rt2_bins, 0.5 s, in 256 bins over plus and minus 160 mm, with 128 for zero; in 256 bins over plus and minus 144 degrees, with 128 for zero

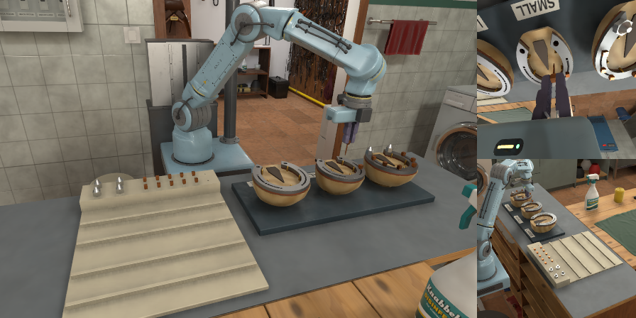R 501 355 173, 1 -1 -100, -1 100 -1, 8. Base. Camera 1159 -196 486, -85 30 -44, 31 95 3

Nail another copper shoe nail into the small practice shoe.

0 134 144 117 128 128 128 255 128 128 128
